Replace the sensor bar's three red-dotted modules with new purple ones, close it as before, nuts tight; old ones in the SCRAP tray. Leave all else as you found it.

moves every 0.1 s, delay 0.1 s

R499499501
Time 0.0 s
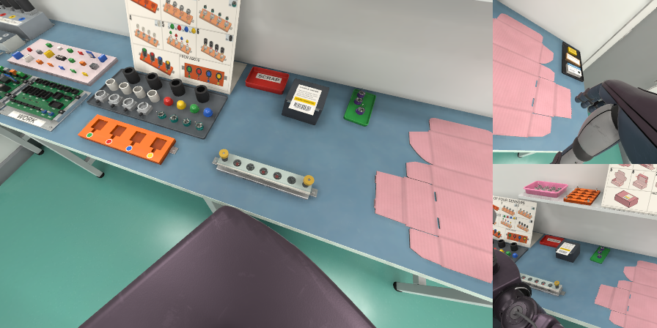C562 R662569222500600500574500568081t513490603i518589604m503590605r489590602l476588586e598543162 E548562

B499499503
B497498511
R499500500 B494496522
B490494533
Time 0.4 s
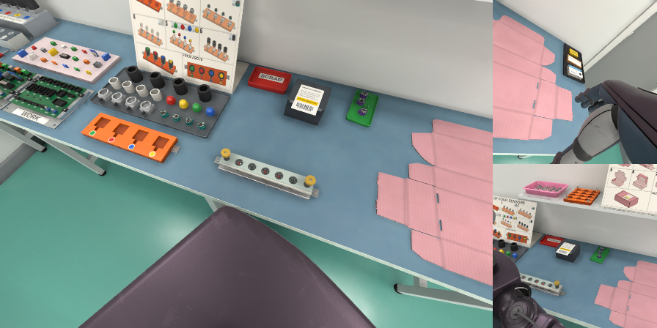C562 R662569222500600500574500568081t513490603i518589604m503590605r489590602l476588586e598543161 E548562

B487492543
B485490553
B483488561
B481487567
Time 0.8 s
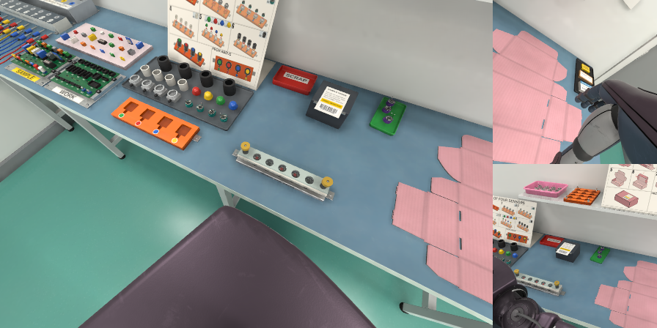C562 R662569222500600500574500568081t513490603i518589604m503590605r489590602l476588586e597543160 E548562

B479486572
B478485577
B478484579
B478483581
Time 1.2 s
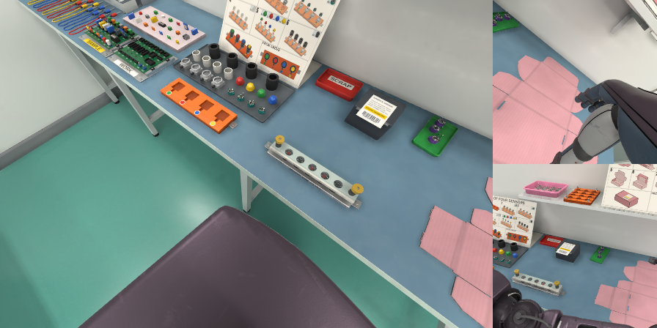C562 R662569222500600500574500568081t513490603i518589604m503590605r489590602l476588586e597543160 E548562

B477484581
B478485578
B479485574
B481486567
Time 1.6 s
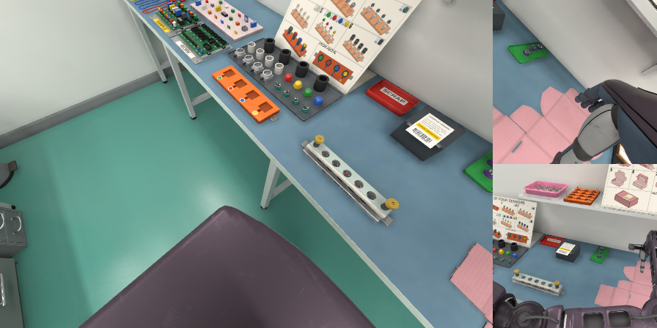C562 R662569222500600500574500568081t513490603i518589604m503590605r489590602l476588586e597543160 E548562

B483488562
B485490554
B487492545
B490494535
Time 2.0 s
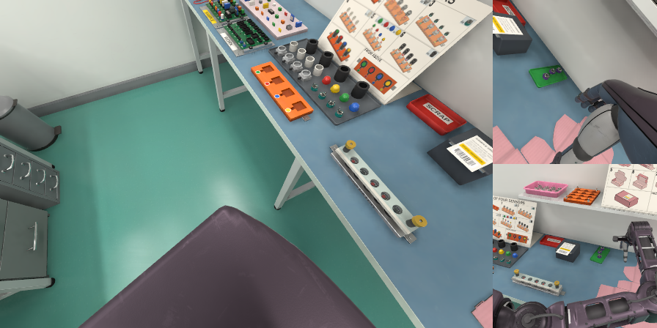C562 R662570222500600500574500568081t513490603i518589604m503590605r489590602l476588586e597543161 E548562

B493496524
B496497513
hold
hold
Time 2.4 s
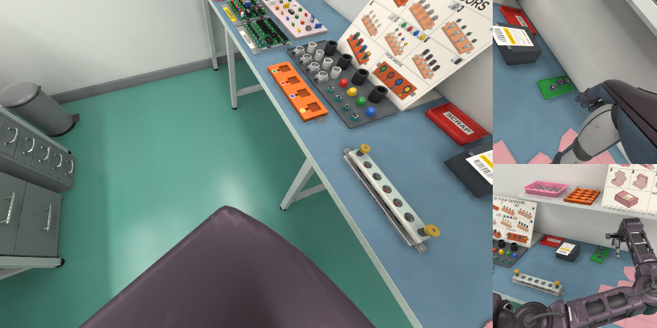C562 R662569222500600500574500568081t513490603i518589604m503590605r489590602l476588586e598543162 E548562

hold
hold
E493498
E471492
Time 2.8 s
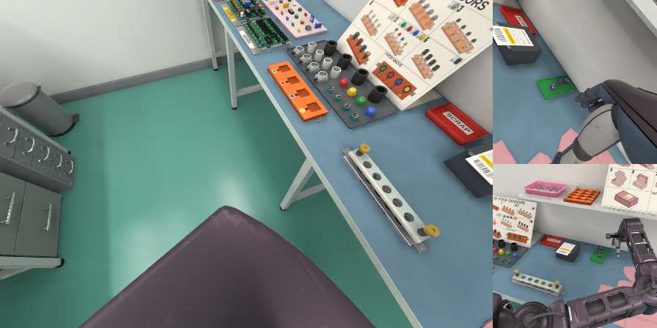C562 R662569222500600500574500568081t513490603i518589604m503590605r489590602l476588586e598543162 E548562

E440484
E406475
E378468
E362463
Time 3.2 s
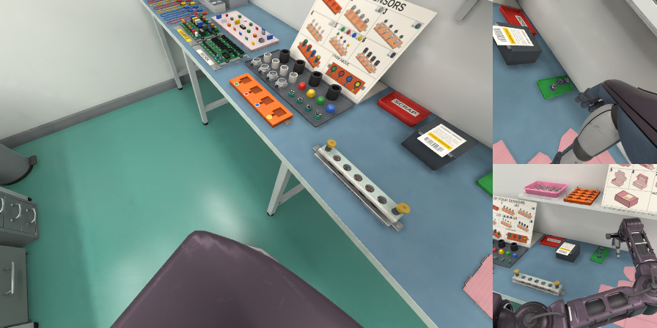C558 R658571263500600500553500585081t513490603i518589604m503590605r489590602l476588586e613545188 E533558

E359462
E369465
E393472
E427481
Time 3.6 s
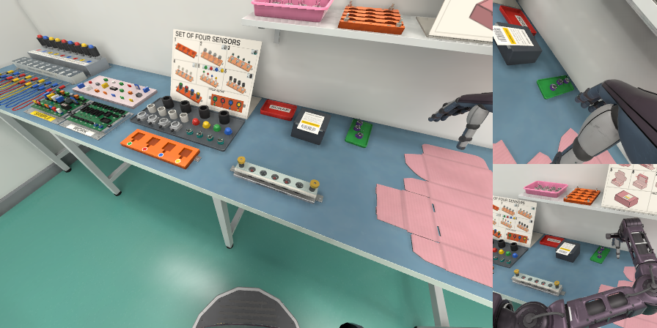C549 R613574341500600500497500600081t513490603i518589604m503590605r489590602l476588586e617548254 E499549

hold
hold
hold
hold
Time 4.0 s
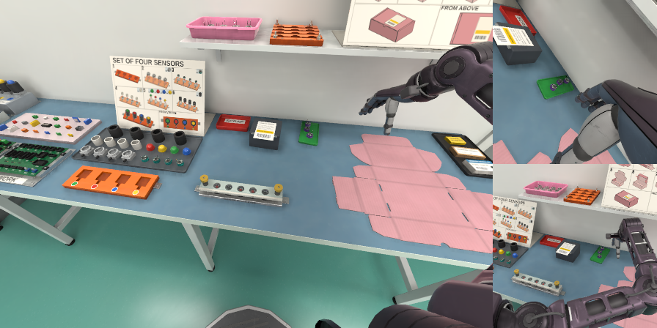C547 R590575360500600500478500598081t513490603i518589604m503590605r489590602l476588586e610549275 E488546

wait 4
Ri501500500r500493501l500499501
Rm501500500r500468497l501483506
Ri502500500m502500500r501447475l505456499
Rr502455458l506447476
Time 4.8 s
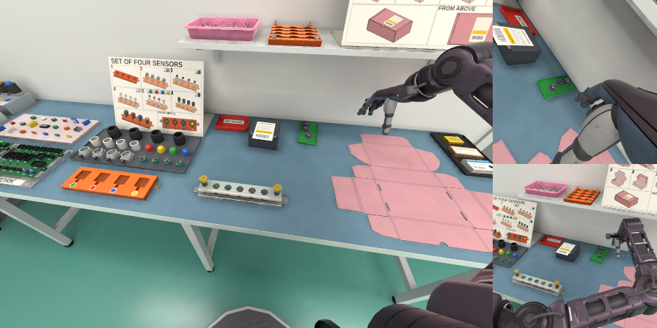C547 R589575360500600500478500598081t513490603i519589604m504590605r489568602l477577590e610549275 E488546

Rr501477462l504465460
Rr501496479l501488468
Rr500499494l500500485
Rr500500498l501500498
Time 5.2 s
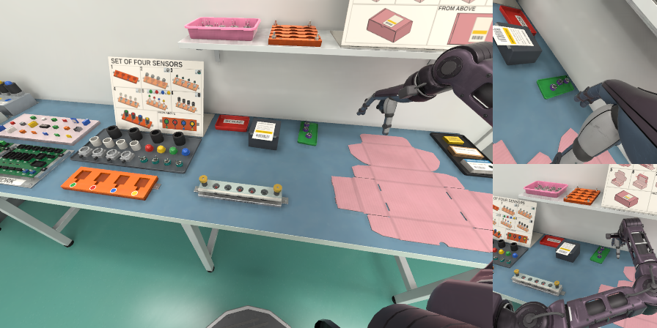C547 R589575360500600500478500598081t513489603i520589604m505590605r491534560l482532554e610549275 E488546

R494501497t500511501i500486501m500488500r500500496l500501497
R485503494t500512501l500501498
R472507489t500514501i500487500m500488500
R458510484500501500500t500512500i500490500m500488500
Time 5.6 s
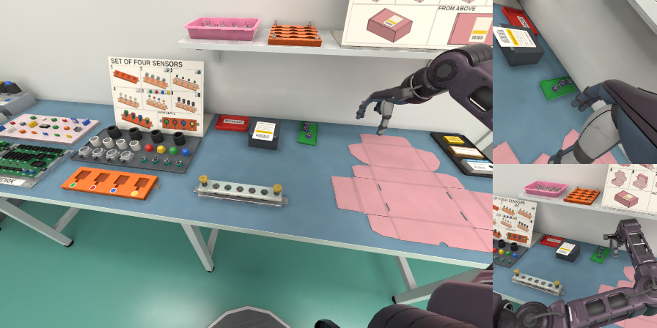C547 R586576358500600500478500598065t513500605i520576606m505579605r491534556l482533550e610549274 E488546

R448512480500502500500t500512500i500489500m500488500
R444513479500503500500t500505500i500495500m500490500
R443514478500503500500t500504500i500496500
R442514478500504501500t500503500m500497500
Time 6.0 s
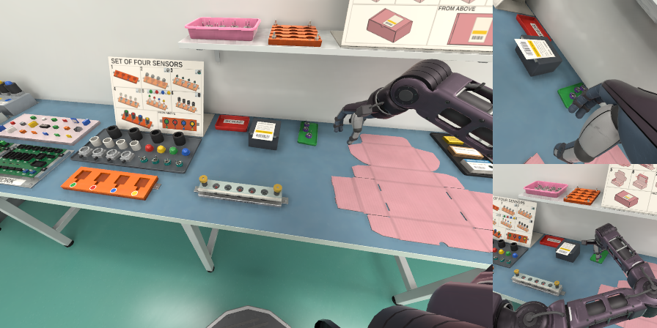C547 R566582351501600500481500598043t513511605i520566605m505566605r491534556l482533550e610550274 E488546

R442514478499506501500e488494521
R442515478499507500500t501510499i500494499m500494499r500500499l501500499e484492527
R444517479500508500500t500501500i500499500m500499500r501500500l501500500e477489532
R444520479500510500500i500501500m500501500e470484537
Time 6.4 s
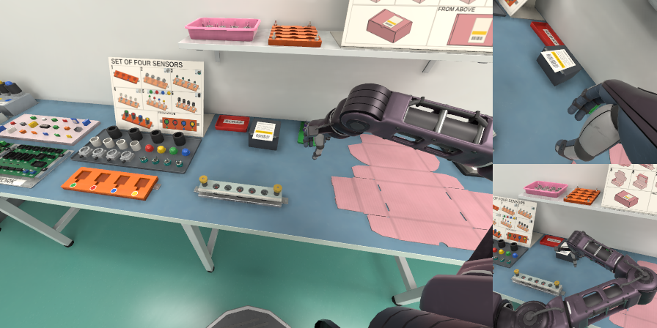C547 R543588342501600500489500599032t513517604i520562605m505562605r491533555l482533550e605549282 E488546

R450526481500510501500e464481537
R457534484500510501500t500499500r499500500e460483536
R469537488500508501500r499500500e464488529
R483532493500505500500e475493519
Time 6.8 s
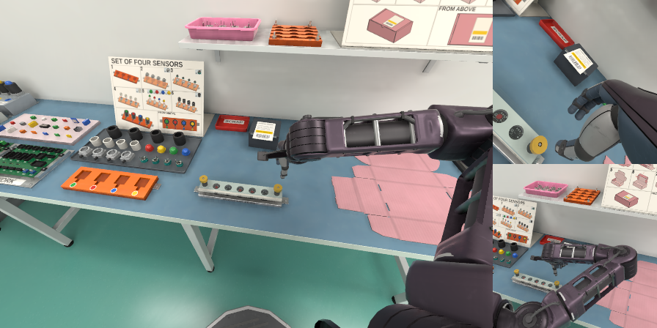C547 R525600334500600500502500600037t513515605i520564605m505564605r492533555l483533550e592542297 E488546

R494522497e488498509
Re495500503
R500502499
hold
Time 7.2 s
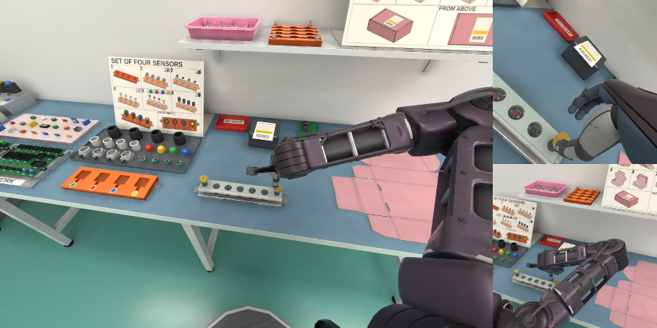C547 R522607333500600500505500600037t513515605i520564605m505564605r491533555l482533550e584540302 E488546

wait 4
R498499499
hold
hold
hold
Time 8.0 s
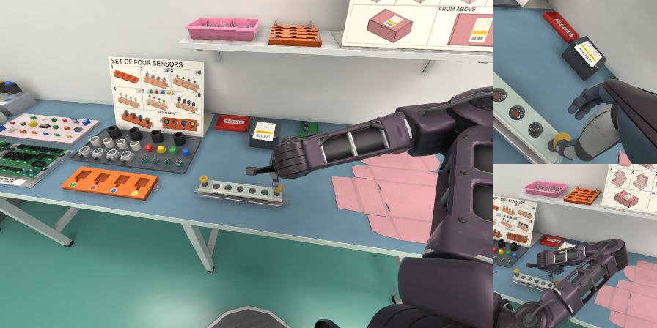C547 R522607333500600500505500600037t513515605i520564605m505564605r491533555l482533550e584540302 E488546

R503504497
R507509495
R508513495
R506515496
R503514497
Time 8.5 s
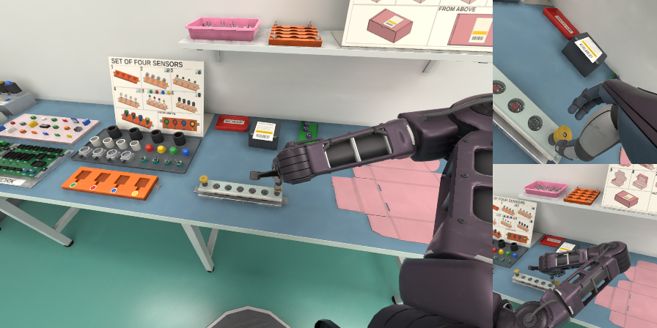C547 R524610332500600500505500600037t513515605i520564605m505564605r491533555l482533550e586542302 E488546

R501513498
hold
R499503500500501500500
hold
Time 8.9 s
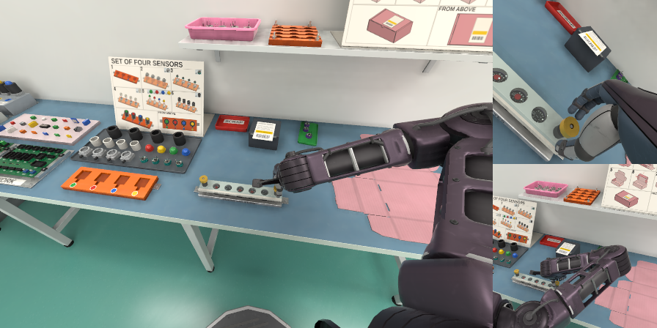C547 R525615331500600500505500600037t513515605i520564605m505564605r491533555l482533550e587546302 E488546

hold
hold
Rt500505500i500495500m500495500
hold
Rt500505500i500495500m500495500
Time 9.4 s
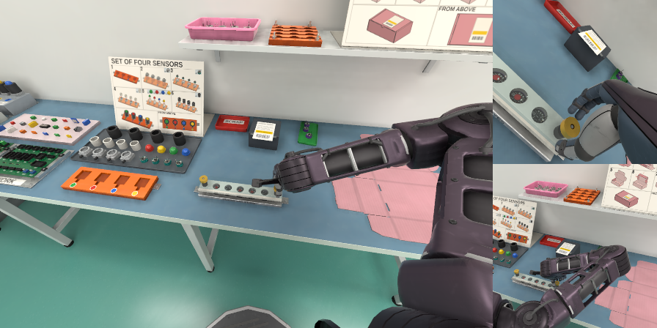C547 R525615332500600500506500600035t513516605i520563605m505563605r491533555l482533550e586546302 E488546

Rt500504500i500495500m500495500
Rt500504500i500495500m500495500
Rt500504500i500495500m500495500
Rt500502500i500495500m500495500
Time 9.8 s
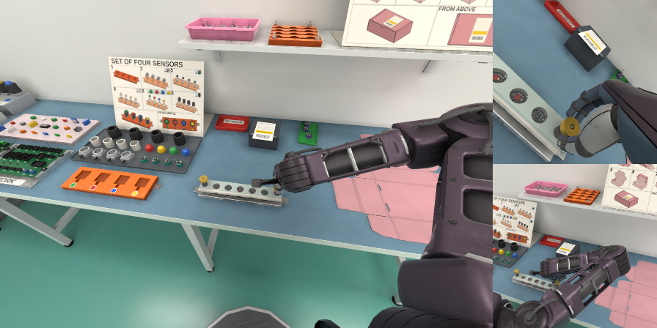C547 R525615332500600500506500600023t513521605i520556605m505556605r491533555l482533550e586546302 E488546

Rt499500500m500500499
Rt501512496i499495498m500495497r500501499l500500499
Rt502524491i498490496m500490495r500500498l500500498
Rt503532486i498486494m499485493r500500497
R499499499t502526490i498487496m499487495l501500498
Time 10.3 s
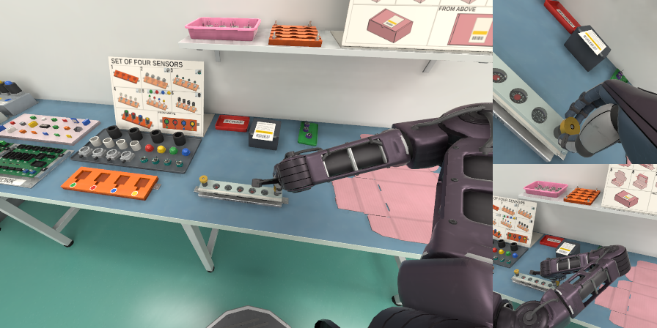C547 R525616332500600500506500600018t513523604i520554605m505554605r491534555l482533549e586546302 E488546

R499499499500495500500t501520493i499490496m500490496r500500498l501500498
R500499499500487500500r500500498
R500499499500475500500t500520493i499490497r500500498l500500498
R499499499500462500500r500500498l500500498e530508475
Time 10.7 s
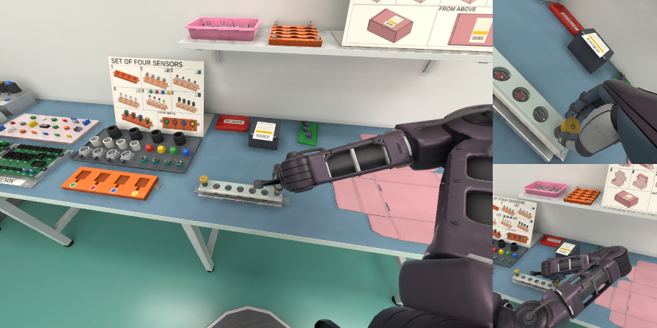C547 R525616331500600500499500600017t514524604i520553605m505554605r492533552l483533547e588546301 E488546

R499499499500453500500t500523491i498489496m499489495r500500498e530511472
R500500499499450500500t500520493i498491497m499490496r500500498l500500498
R500500499500452500500t501524491i498489496m499488495r500501498
R500500500500457501500t501526489i498487495m500486494l500501498
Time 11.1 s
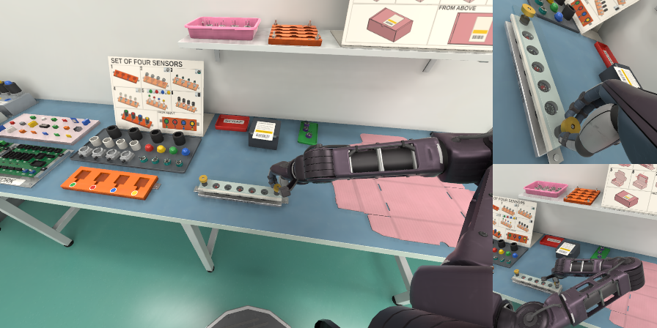C547 R525615331501600499443501582017t514524604i520553605m505554605r492533549l482533545e598548292 E488546

R500500500500462501500t502528488i498486495e499496500
R499499501501466500500r500501499e501507501
R499499500501471500500l500501499
R499499500500479500500m498486494r500501499
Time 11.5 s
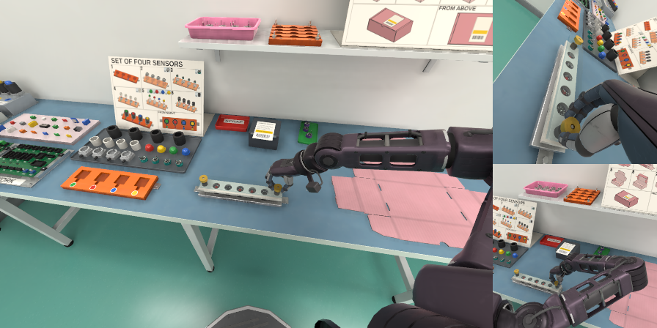C547 R525615332500600500409500541016t514524604i521552605m506554605r492534548l482534543e599547291 E488546

R498499500500489500500
hold
hold
hold
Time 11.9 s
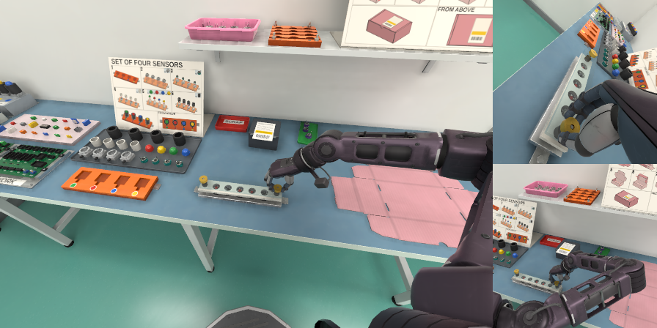C547 R525616332499600500403500523016t514524604i521552605m505553605r492535547l482535542e598550292 E488546

hold
R493500502t500517494i498493497m500493497
R488500504t500502500i500499500m500499500
R487499508500501499500t500499500i500503500m500503500
R489499512500503499500t499500499i501507501m500507501
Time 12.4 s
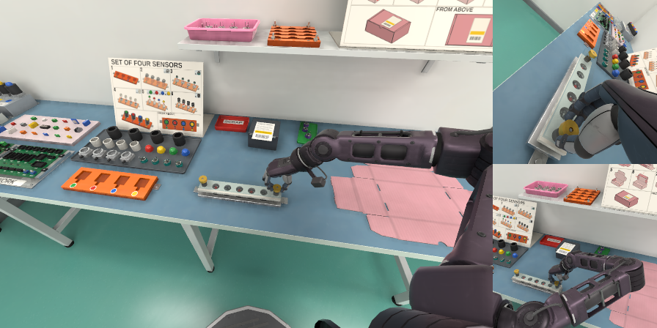C547 R523616333500600500403500524021t515517605i520550604m505551604r492535547l482535542e596549293 E488546

R489500512500504500500t498500499i501511501m500511501r500500501l500500501
R487501510500504500500t496505499i500510501m500509501r500499503l500499503
R485500505500504500500t497509499r500499506l501498505
R485500500500504500500t500512499l500499503
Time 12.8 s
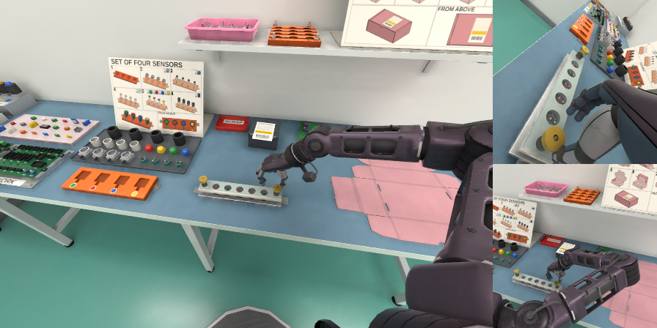C547 R519616337500600500404500529043t510507604i521562605m505562605r492534549l481534544e593549296 E488546

R487499494500504500500t503511499m501501500
R490499490500504499500t505509500r500500502l500500501
R496500488500505499500t505504500e503500497
R501501488500505499500t503501500r500500502e507504494
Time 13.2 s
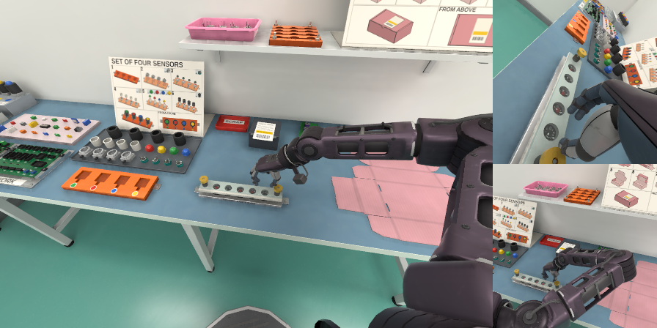C547 R515615335500600500406500534032t511519604i520563606m506564605r492534554l482533547e591547298 E488546

R506500490500505500500t501497501l500500501
R509500492500504500500t500495501l500500501
R512500496500504500500t500492501l501500502
R514501499500504499500t499489502
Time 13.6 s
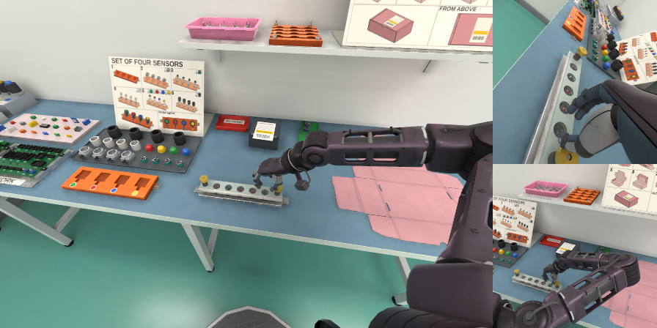C547 R518615332500600500408500540027t515524603i520563606m506564605r492534555l482533548e595548296 E488546

R514501505500505499500t496487502
R511501509500504500500t493486501
R505501513500504500500t490489500
R499500514500504500500t489495499
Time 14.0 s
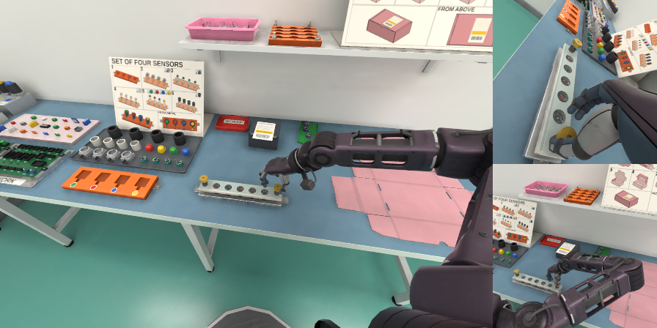C547 R522615334500600500411500546041t518510605i520563606m506564605r492534555l483533550e597549293 E488546

R492500512500504499500t492500499
R489499509501504499500t496503500
R487499504501504500500t499505500
R488499500500504500500t502507500
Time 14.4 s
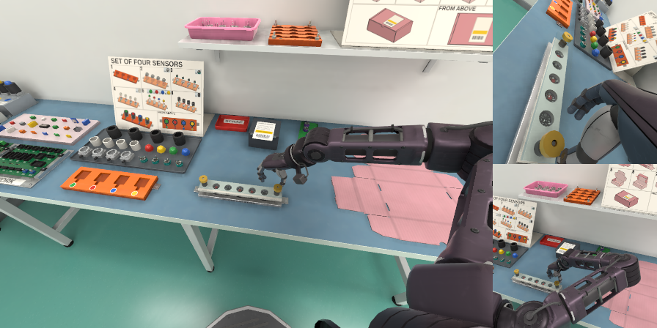C547 R520615338500600500414500551045t506506604i520563606m506564605r492534555l483533550e594548295 E488546

R489500495500504500500t505507500
R492500492500505500500t507506500
R497500488500505500500t509505501
R502500486500505500500t510501501
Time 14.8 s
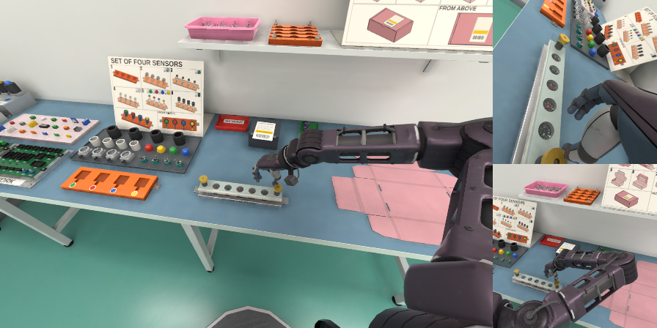C547 R516615337500600500417500556034t506517603i520563606m506564605r492534555l483533550e592548297 E488546

R507500487500505500500t509498501
R510501490500505500500t507493501e509500491
R513501495500505500500t504491502
R514501499500504500500t500489502
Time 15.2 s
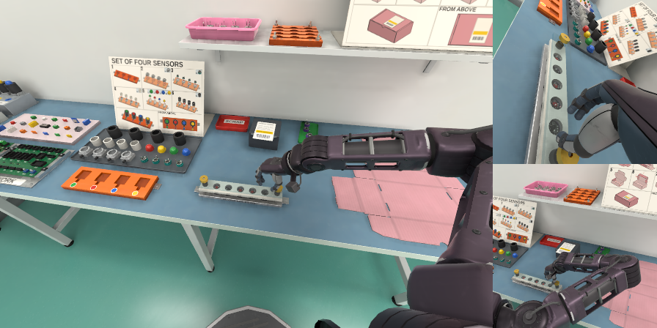C547 R519615333500600500421500561029t518522603i520563606m506564605r492534555l483533550e596549295 E488546

R513501504500504500500t496489501
R509501508500504499500t493490501
R504500512500504499500t492494500
R499500514500504500500t490500500
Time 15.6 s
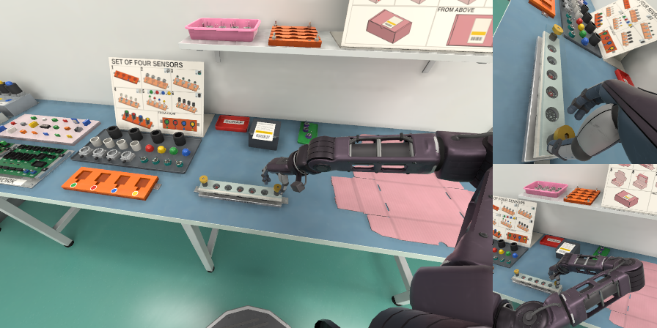C547 R523615335500600500424500565043t520508605i520563606m506564605r492534555l483533550e598549293 E488546

R494500513500505500500t491505499
R490500510500505500500t492509499
R487499506500504500500t496512499
R487499501501504500500t502513500
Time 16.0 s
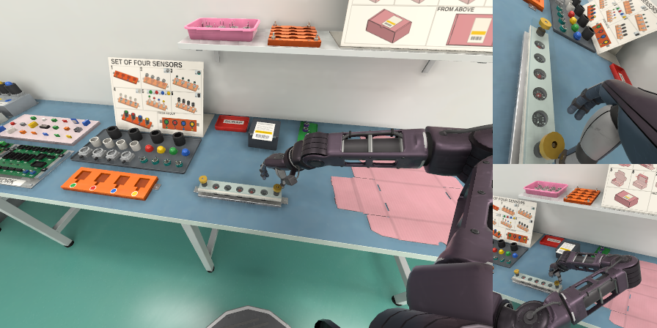C547 R521615339500600499429500570046t506505604i520563606m506564605r492534555l483533550e595549295 E488546

R489499495501504500500t506512500
R493500490500504500500t508509500
R497500487500504500500t509505500
R502500487500505500500t508500501
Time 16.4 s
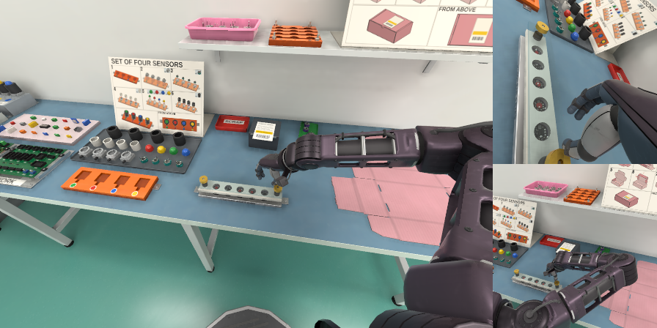C547 R518615338500600500433500574030t508521603i520563606m506564605r492534555l483533550e593550297 E488546

R507500488500505500500t507496501
R511500490500505500500t505493502
R513501494500505499500t502490502
R513501497499504499500t498487502
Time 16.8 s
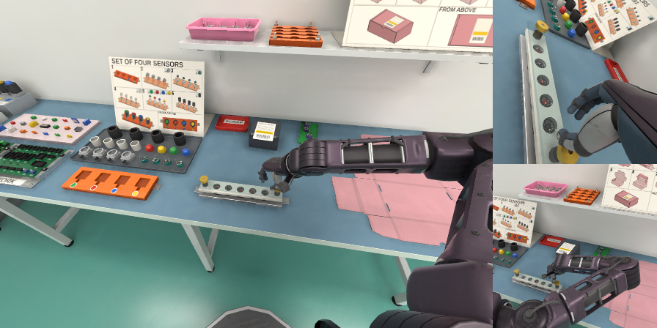C547 R520615334499600500437499578026t519525603i520563606m506564605r492534555l483533550e596551295 E488546

R510501500t494486502
R506501501500501500500t491487501
Rt490492500
Rt489497499
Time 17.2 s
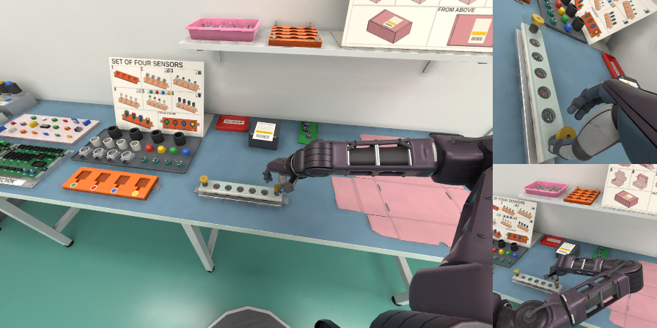C547 R523615334500600500440500580042t517509605i520563606m506564605r492534555l483533550e598551293 E488546

Rt494501500
R500500501t499505500
R503500505t502507500
R503500510t503507500
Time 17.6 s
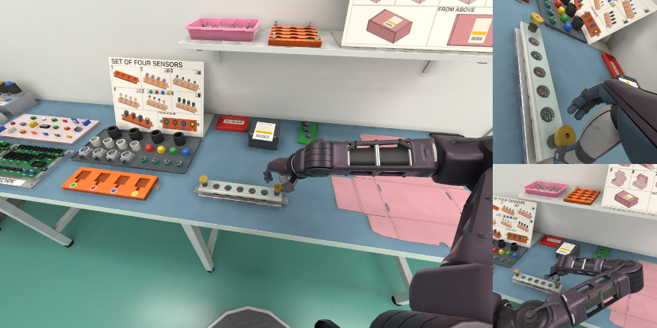C547 R523615335500600500440500580043t511508605i520563606m506564605r492534555l483533550e598551293 E488546

R499500513t501508500
R493499513t501510499e492495508
R489499510t502512499
R486499506t504512499
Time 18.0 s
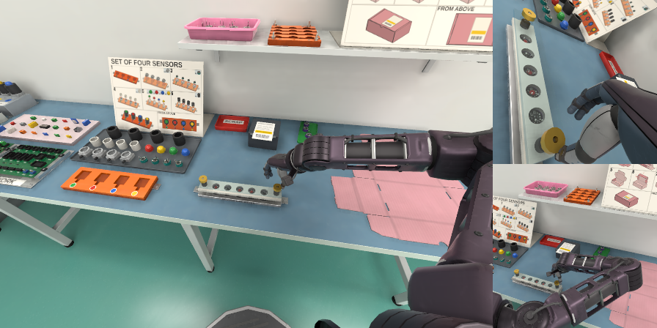C547 R523615339500600500440500580042t509510604i520563606m506564605r492534555l483533550e596550294 E488546

R485499500t506510499
R487500494t506506500
R492500489t505501500
R497499488t500496501
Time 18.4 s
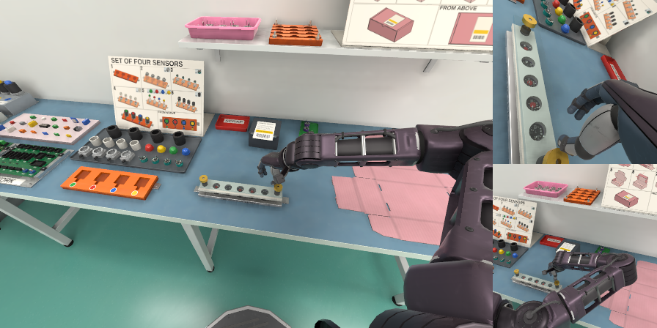C547 R519614339500600500440500580030t514521604i520563606m506564605r492534555l483533550e593549297 E488546

R501499487t498493501
R505500488t498492501
R510501490t497491501
R513501494t496489501
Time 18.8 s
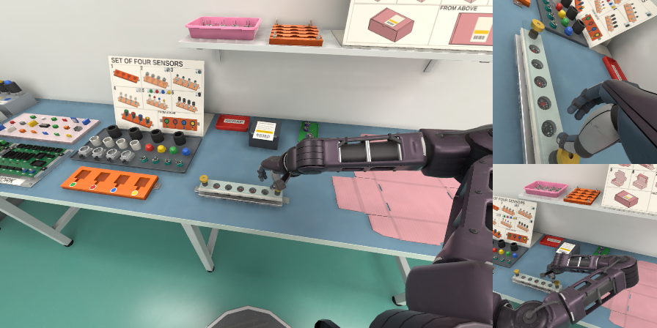C547 R519614335500600500440500580029t517522604i520563606m506564605r492534555l483533550e595550296 E488546

R514501500t493488501
R512500506t491489500
R508500511t490495500
R501499513t492500499
